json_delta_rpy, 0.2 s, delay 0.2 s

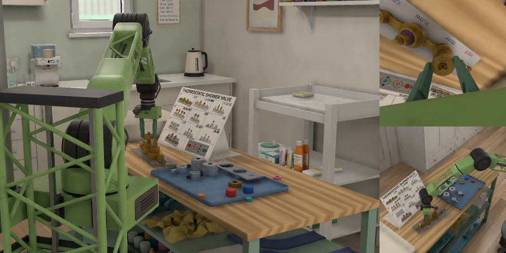R 1048 285 82, 0 -1 -100, 1 100 -1, 47. Base. Camera -1179 -705 628, 92 33 -20, 34 -94 0

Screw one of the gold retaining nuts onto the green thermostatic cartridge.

{"arm": {"position": {"x": 0.1, "y": 0.1, "z": -0.9}, "rotation": {"roll": 0.0, "pitch": 0.0, "yaw": 0.7}, "grip": 0.36}}
